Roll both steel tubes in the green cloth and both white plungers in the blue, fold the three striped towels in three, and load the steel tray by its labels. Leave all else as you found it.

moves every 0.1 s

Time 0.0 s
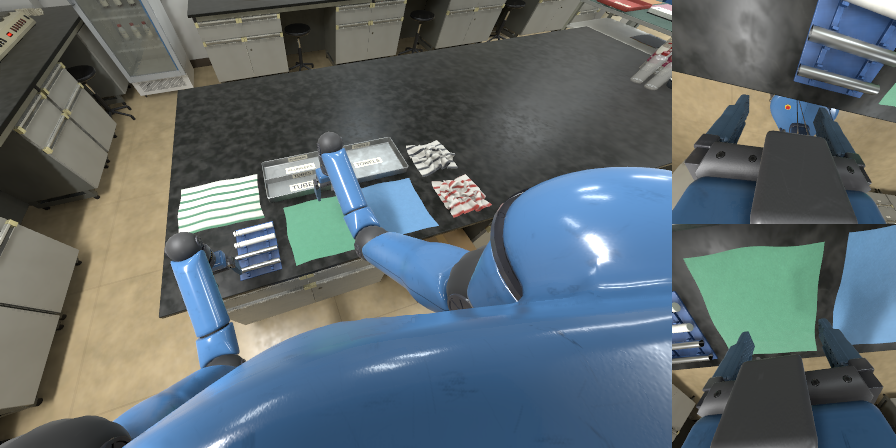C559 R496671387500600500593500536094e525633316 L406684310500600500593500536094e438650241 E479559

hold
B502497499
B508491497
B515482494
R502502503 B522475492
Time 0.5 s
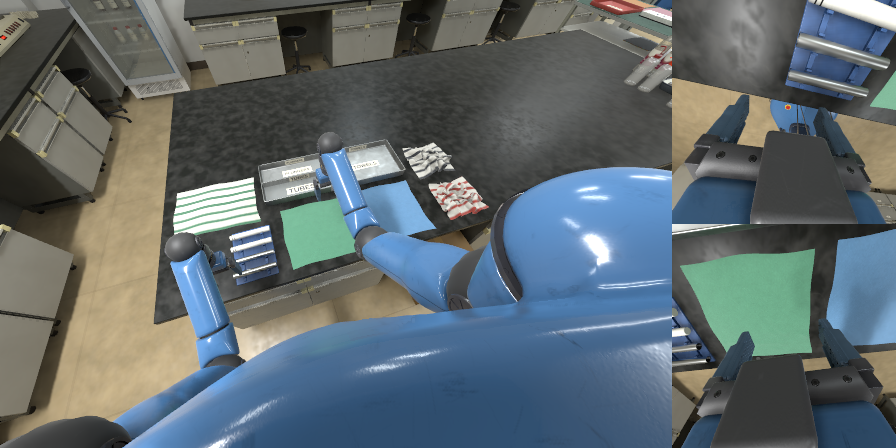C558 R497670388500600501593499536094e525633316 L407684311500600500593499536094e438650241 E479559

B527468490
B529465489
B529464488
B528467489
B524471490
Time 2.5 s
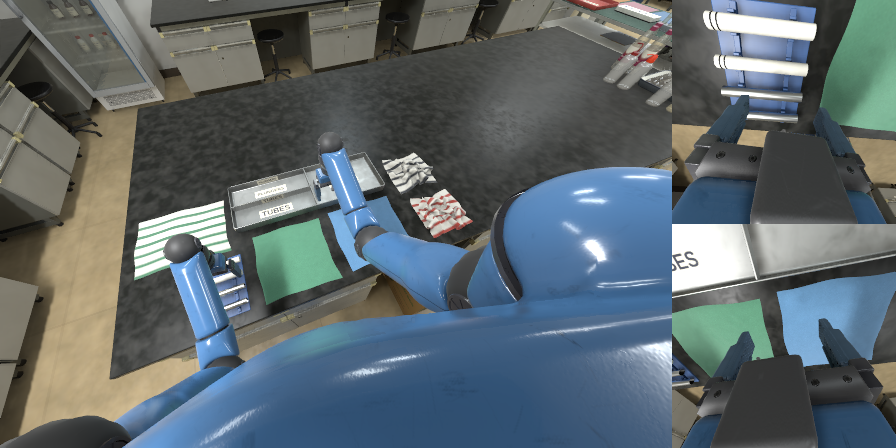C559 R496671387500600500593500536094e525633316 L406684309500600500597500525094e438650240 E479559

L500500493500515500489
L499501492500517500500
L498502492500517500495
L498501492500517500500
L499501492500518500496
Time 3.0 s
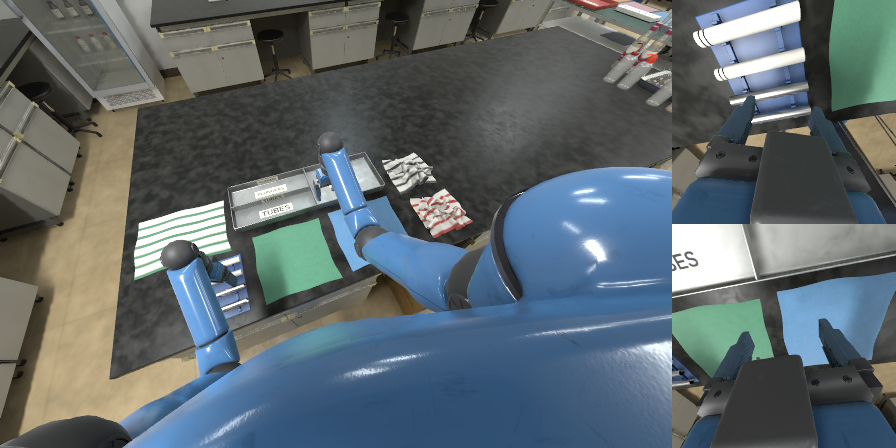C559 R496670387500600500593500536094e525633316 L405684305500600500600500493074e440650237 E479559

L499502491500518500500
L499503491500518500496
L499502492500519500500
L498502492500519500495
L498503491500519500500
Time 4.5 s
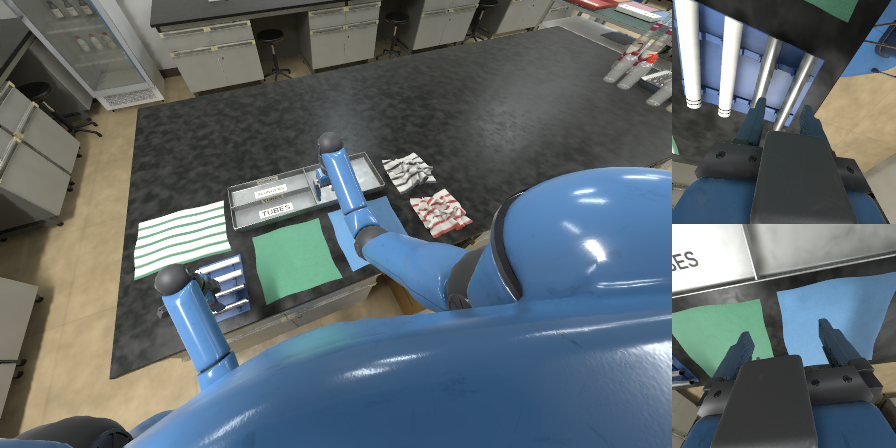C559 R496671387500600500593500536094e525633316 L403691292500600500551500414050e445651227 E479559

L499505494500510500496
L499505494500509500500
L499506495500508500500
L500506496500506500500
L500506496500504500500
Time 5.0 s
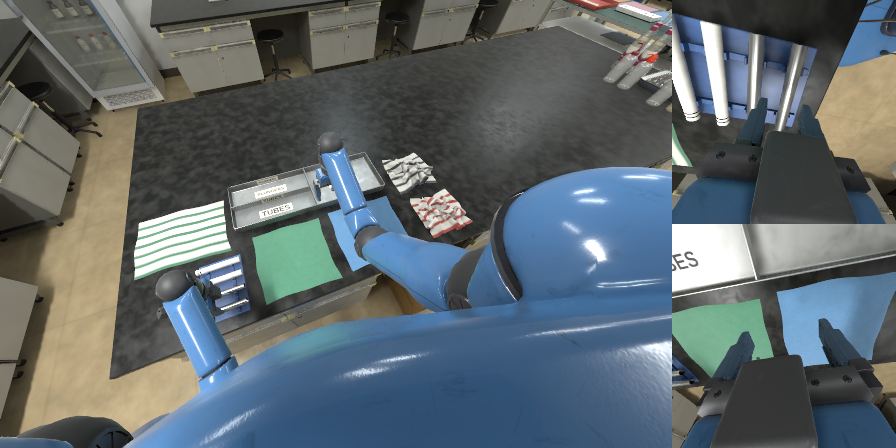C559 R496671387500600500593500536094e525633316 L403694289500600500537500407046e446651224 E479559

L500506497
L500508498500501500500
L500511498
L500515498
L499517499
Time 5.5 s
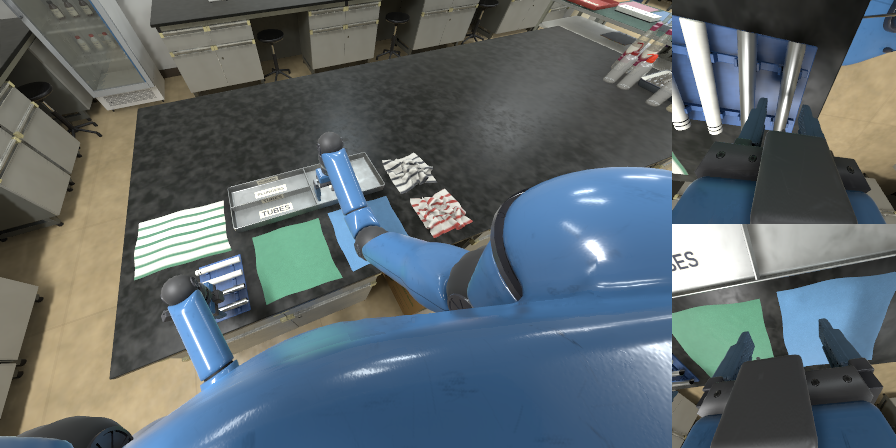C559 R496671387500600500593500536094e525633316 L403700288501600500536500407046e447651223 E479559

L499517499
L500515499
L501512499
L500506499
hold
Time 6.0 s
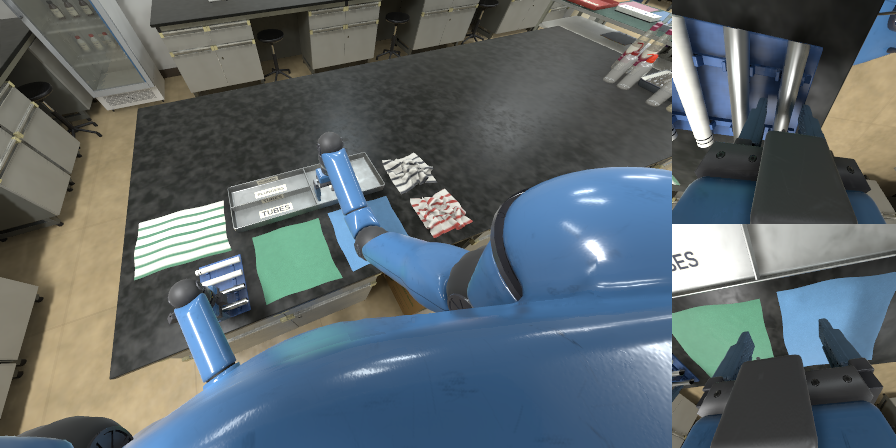C559 R496671387500600500593500536094e525633316 L402707288500600500536500407046e448651222 E479559

L500500500
hold
hold
hold
L500499500500500500468
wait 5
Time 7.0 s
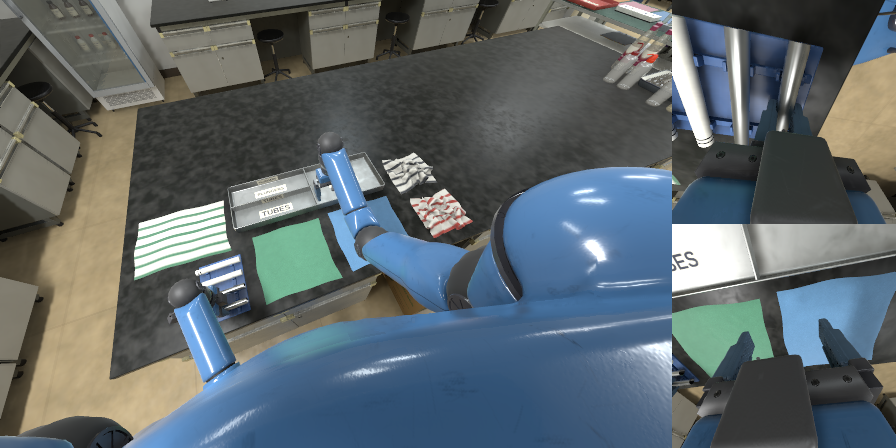C559 R496671387500600500593500536094e525633316 L402706288500600500536500407021e448651222 E479559

hold
hold
hold
L500500500500500500504
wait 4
L501488500
L501477501
L502476502
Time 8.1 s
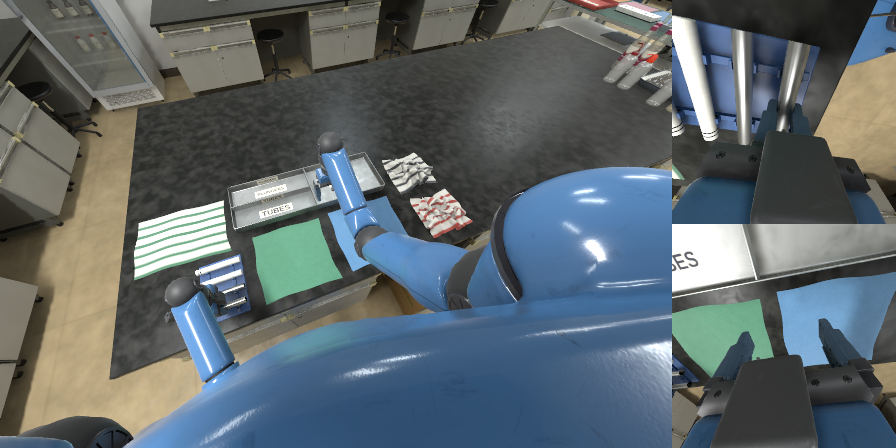C559 R496671387500600500593500536094e525633316 L403702288500600500536500407021e448651222 E479559

L504480504
L508486509
L513492515
L521496522
L527497528500501500500
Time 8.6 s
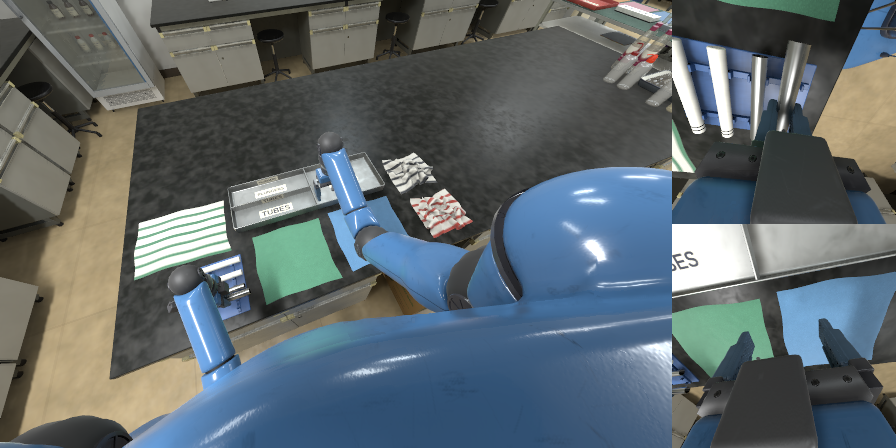C559 R496670387500600500593500536094e525633316 L409695295500600500536500407021e446651225 E479559

L531497533
L533497535
L534498535
L533499535
L532500534
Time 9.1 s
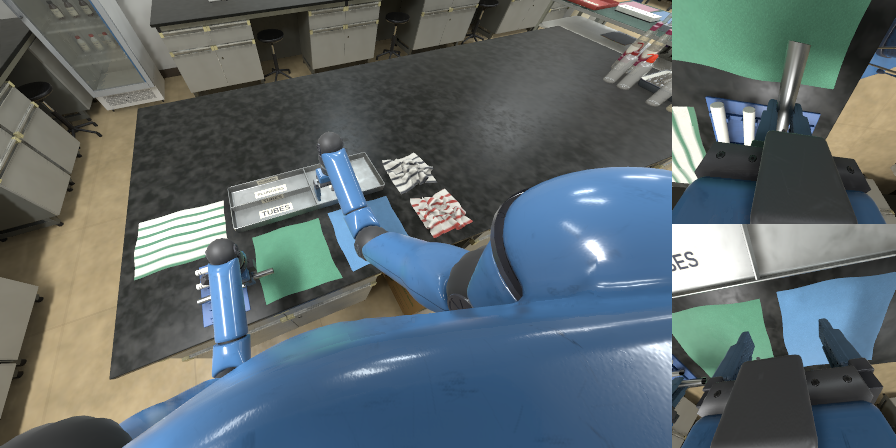C559 R496671387500600500593500536094e525633316 L427694313500600500535500406021e443651236 E479559

L530501533
L531503533
L532505535
L533507536
L531509534
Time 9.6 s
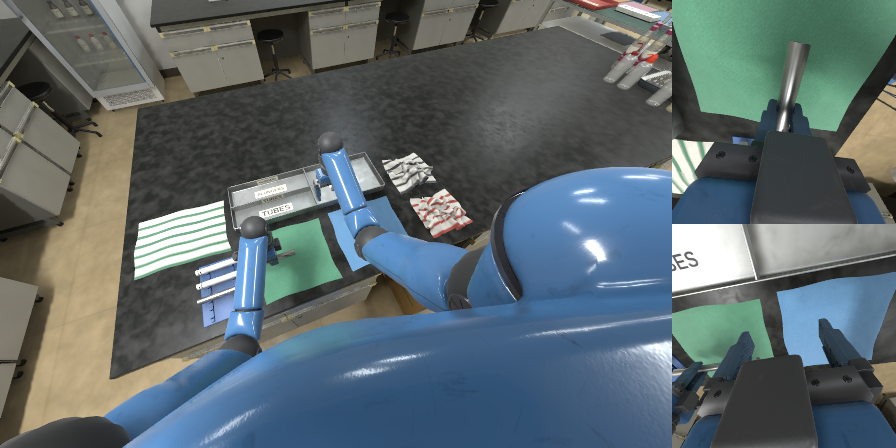C559 R496671387500600500593500536094e525633316 L444697332500600499535500406021e445647253 E479559

L528510531
L524511526
L517511518
L511511510
L506512504
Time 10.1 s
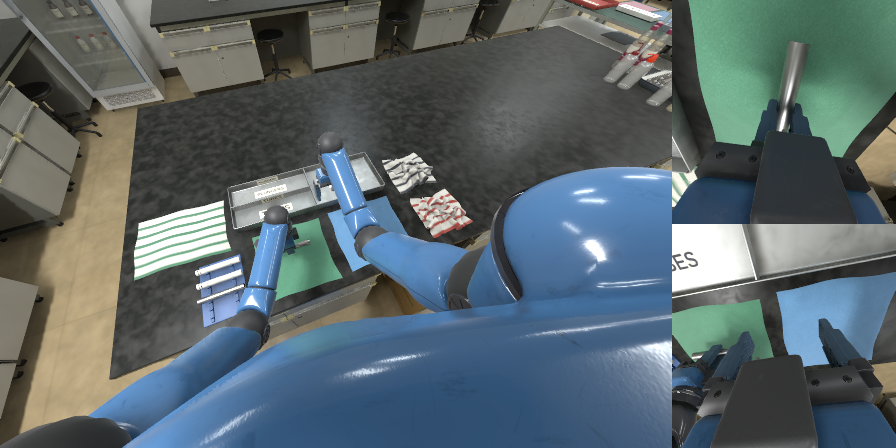C559 R496671387500600500593500536094e525633316 L456703344500600500535500406021e449643264 E479559

L503513502
L501512500
L501510500
L501506500
hold
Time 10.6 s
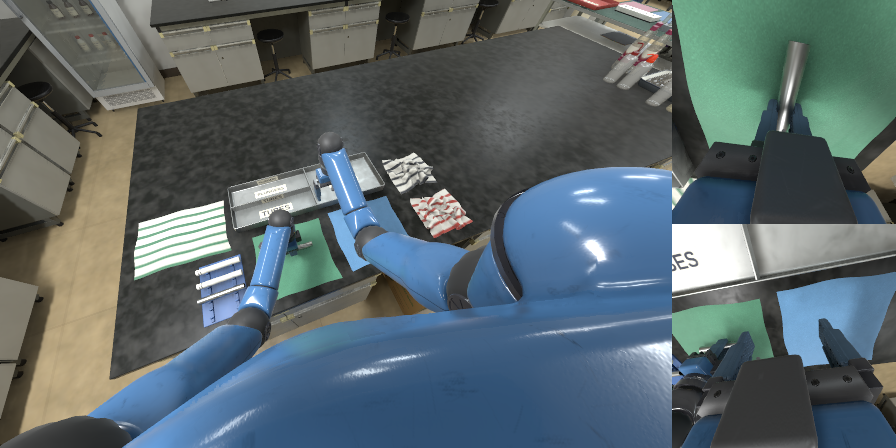C559 R496671387500600500593500536094e525633316 L457709345500600500535500406021e449642265 E479559

hold
L500500499
L500501499
L500501500
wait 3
L500500500500501500511
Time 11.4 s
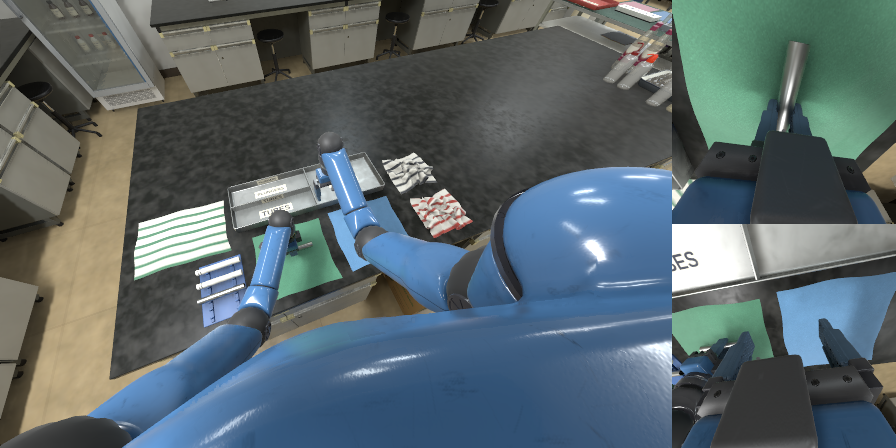C559 R496671387500600500593500536094e525633316 L457709345500600500535500406021e449642265 E479559

hold
L500499499500500500500
hold
L500500500
hold
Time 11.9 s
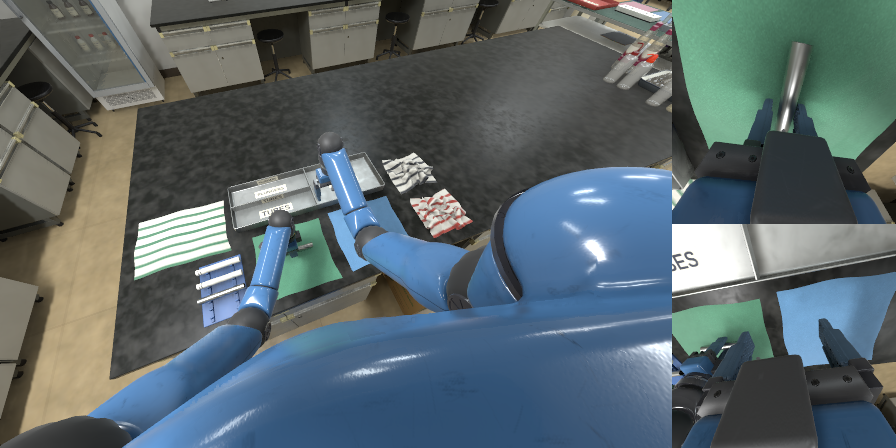C559 R496671387500600500593500536094e525633316 L457709345500600500535500406032e449642265 E479559

hold
hold
L500498500
L500491499
L499484499500500500503
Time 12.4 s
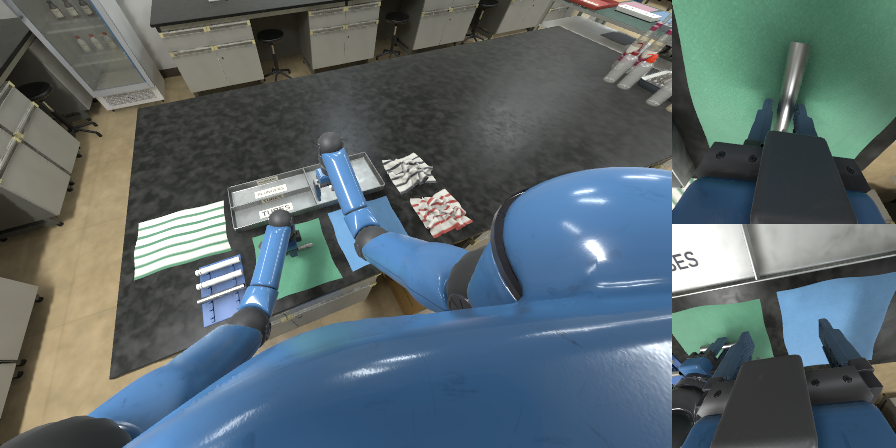C559 R496671387500600500593500536094e525633316 L457708345500600500535500406032e449642265 E479559

L498482499
L497483498500500500505
L492485494
L485487489500500500503
L476489482500499500500
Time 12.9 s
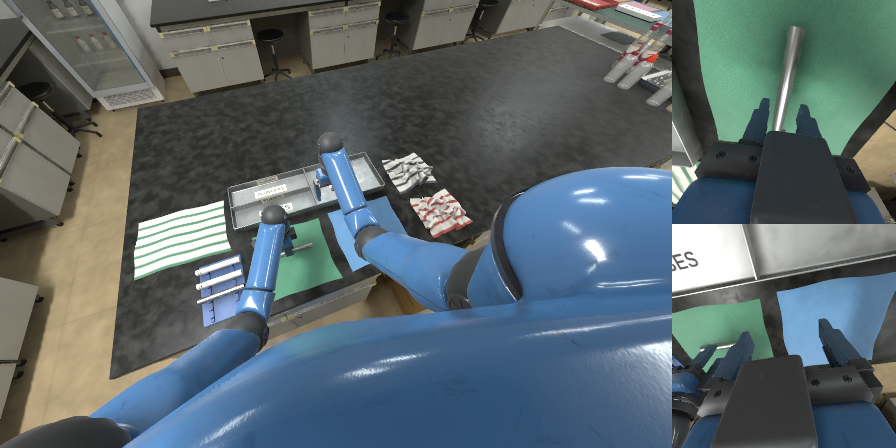C559 R496671387500600500593500536094e525633316 L453699342500600500535500406040e447644262 E479559

L470490477500499500503
L465491474
L463493472
L463495471
L464496472
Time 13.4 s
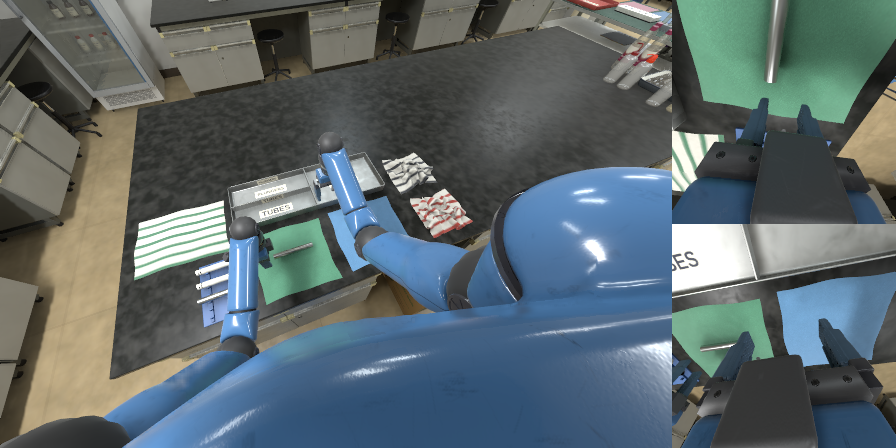C559 R496671387500600500593500536094e525633316 L434695328500600501536500407043e443648249 E479559

L465498474
L465500474
L464501473
L463501472
L463501472
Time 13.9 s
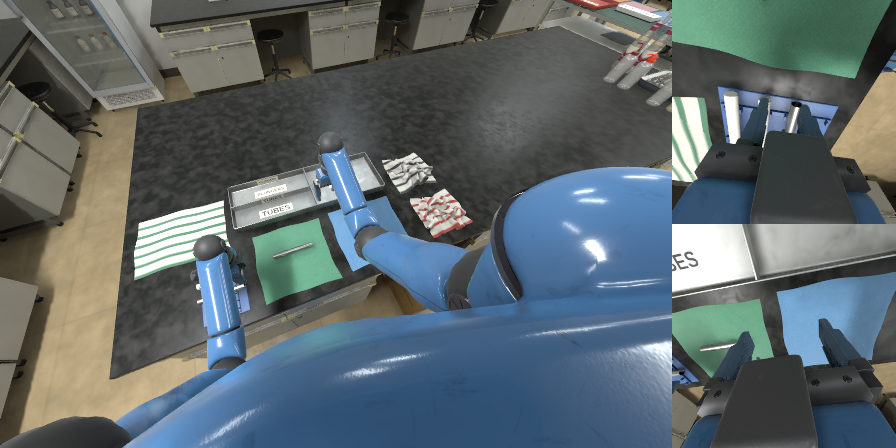C559 R496671387500600500593500536094e525633316 L414695313501600501536500407043e441650239 E479559

L464502472499499501500
L469503476
L475504481
L484505488
L491508494
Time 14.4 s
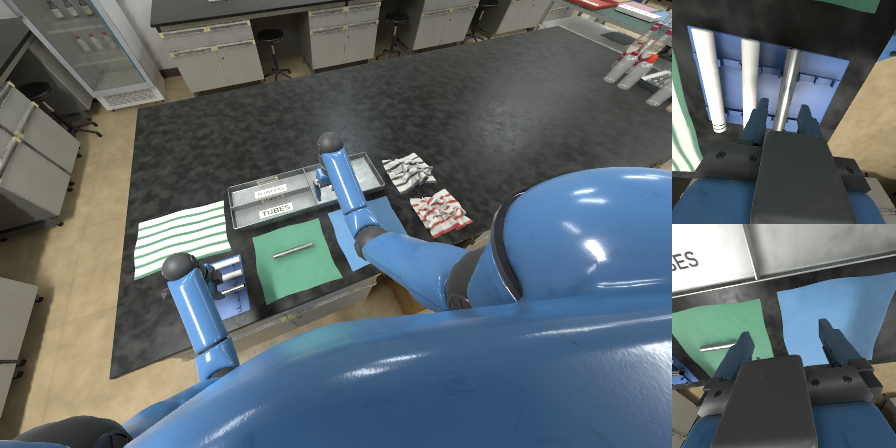C559 R496671387500600500593500536094e525633316 L399696302500600500536500407043e440651234 E479559

L495514498
L498519499500500500500
L499520499
L499517499
L500509500
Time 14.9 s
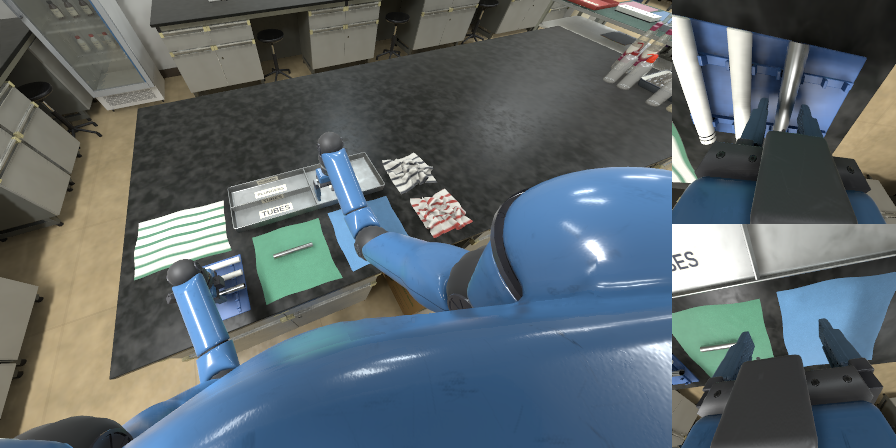C559 R496671387500600500593500536094e525633316 L397706301500600500536500407043e440651234 E479559

L500503500
L500500500
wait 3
L500499500500500500471
hold
hold
L500500500
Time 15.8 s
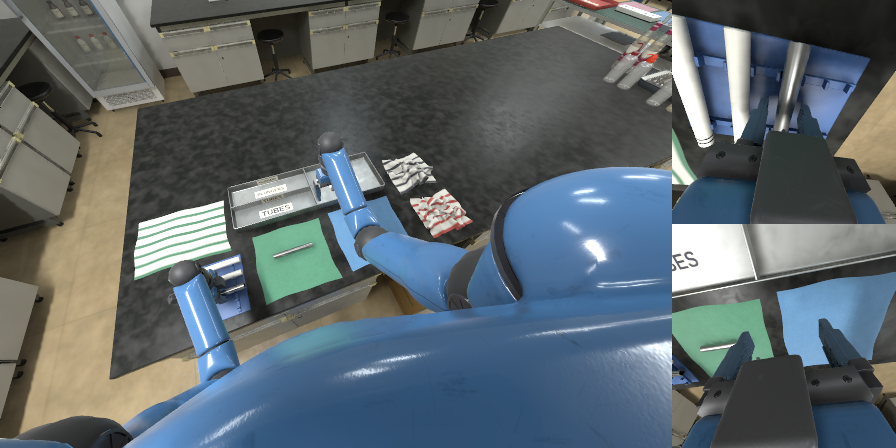C559 R496671387500600500593500536094e525633316 L397706301500600500536500407038e440651234 E479559

hold
hold
hold
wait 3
L501489500
L501479501
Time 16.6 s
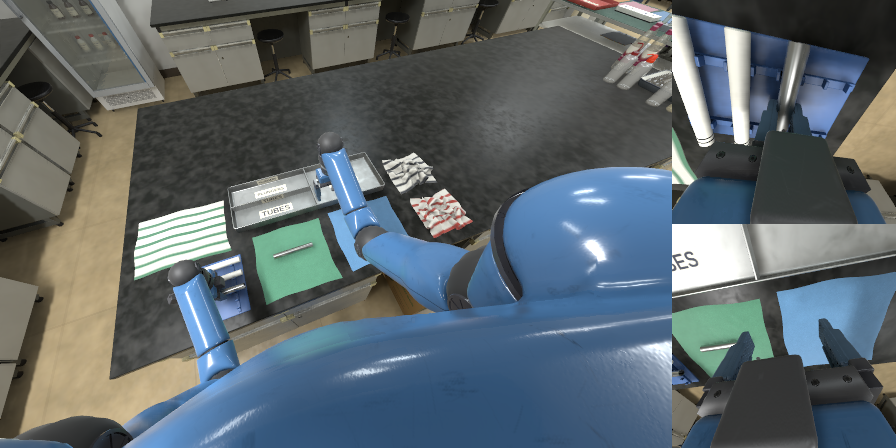C559 R496671387500600500593500536094e525633316 L397705301500600500536500407021e440651234 E479559

L502476502
L503479503
L506485506
L510491510
L517494516
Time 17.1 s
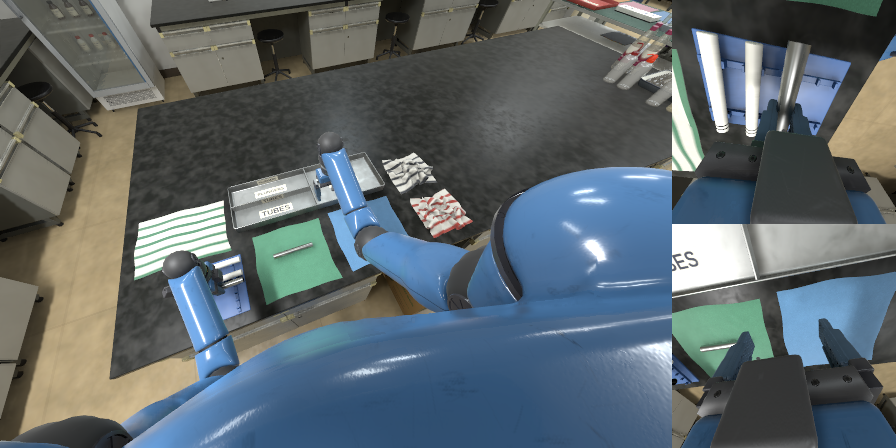C559 R496671387500600500593500536094e525633316 L400695304500600500536500407021e440651236 E479559

L523495521500501500500
L529496525
L532496528
L533496530
L533498529
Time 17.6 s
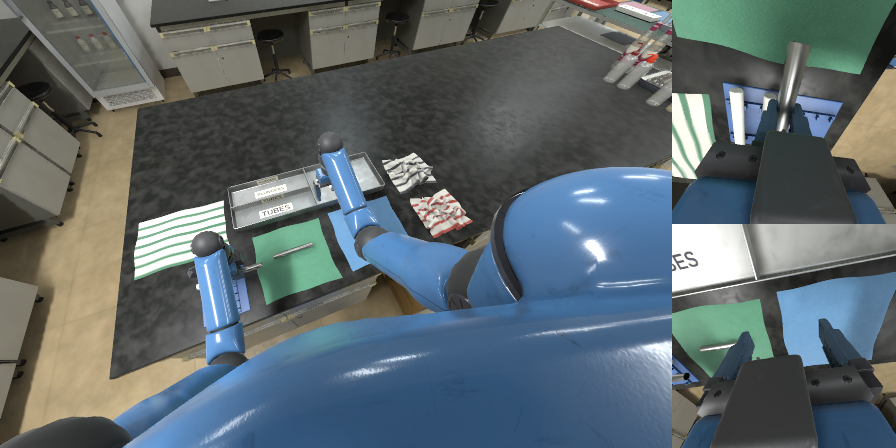C559 R496671387500600500593500536094e525633316 L416693318499600499536500407021e440650243 E479559

L531499528
L529499527501501499500
L530500528
L531502529
L531503530500500500500
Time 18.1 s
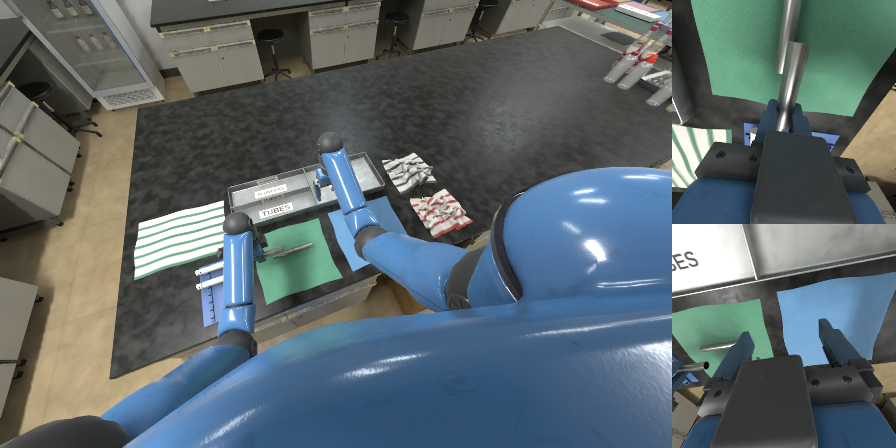C559 R496670387500600500593500536094e525633316 L433694333500600500535500406021e442647255 E479559

L532505530
L531507529
L529508527
L525508524
L521509519
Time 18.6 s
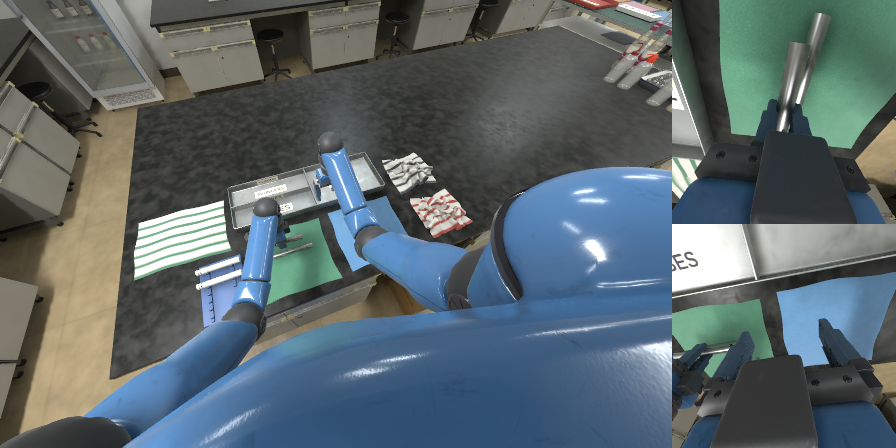C559 R496671387500600500593500536094e525633316 L449698349500600499535500406021e446641269 E479559

L514510512
L508511506
L504514503
L503517501
L502517500
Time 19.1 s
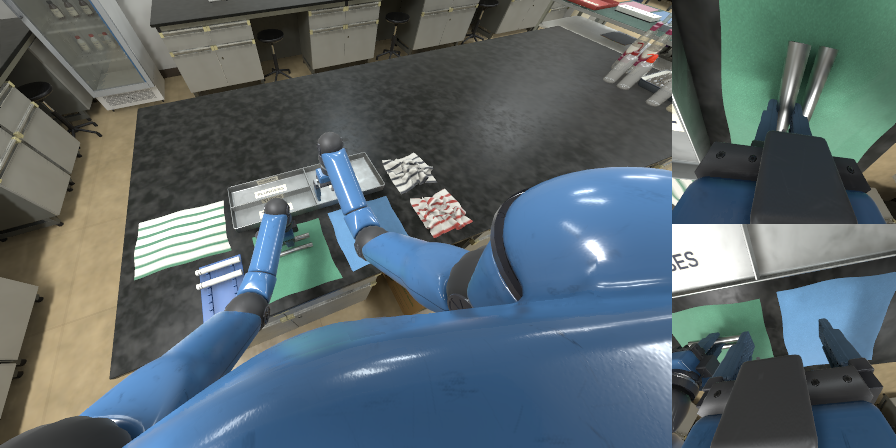C559 R496671387500600500593500536094e525633316 L454706353500600500535500406021e448638273 E479559

L501514499
L500507499
hold
L500499500
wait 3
L500500500500500500510
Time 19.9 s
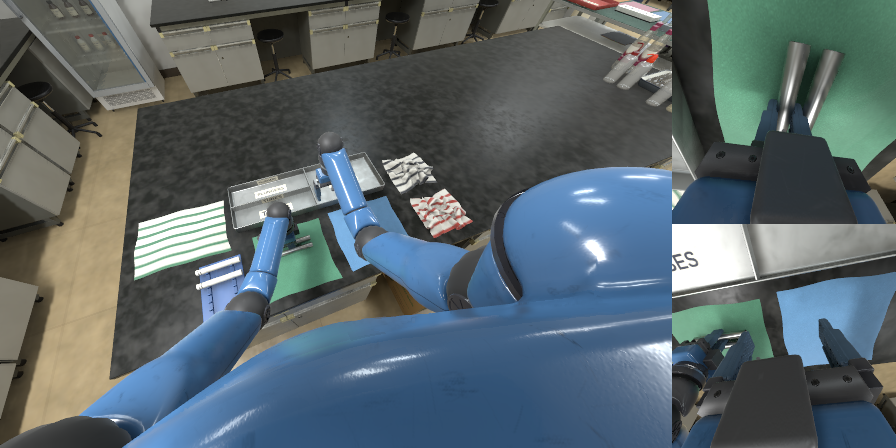C559 R496671387500600500593500536094e525633316 L454709352500600500535500406021e448638274 E479559

L500500500500500500507
hold
hold
hold
hold
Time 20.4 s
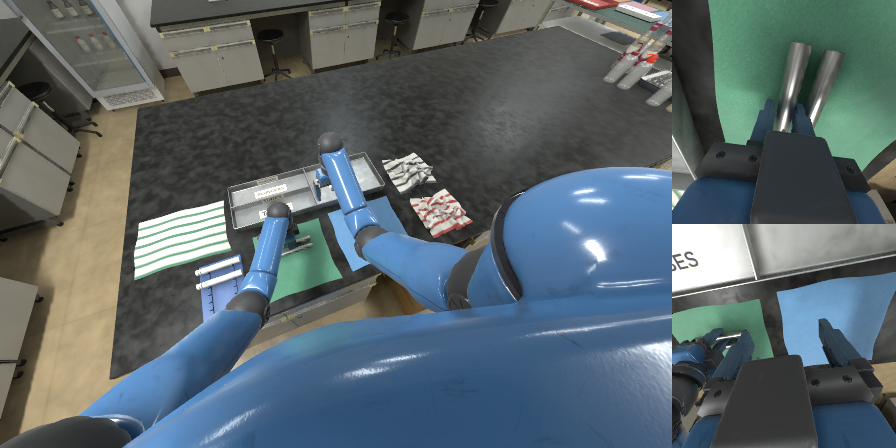C559 R496671387500600500593500536094e525633316 L454710353500600500535500406028e448638274 E479559

hold
hold
R499501499500496500500 L500496499
R498504499500492500495 L500493499
R497506499500490500500 L500491500
